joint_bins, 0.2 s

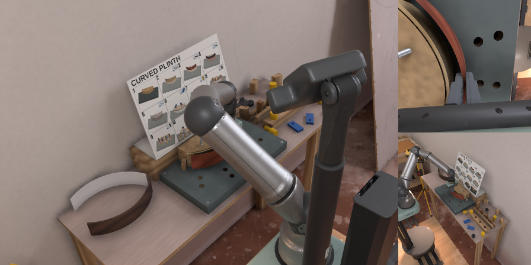R joints 148 -43 109 112 48 61 -151, 474 -159 951, 0 0 -100, -100 0 0, 5. Torso joints 507. Base. Camera -334 694 1958, 58 -52 -63, -71 -70 -7

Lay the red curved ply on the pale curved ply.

130 126 131 127 130 127 127 0 128 128 128 128
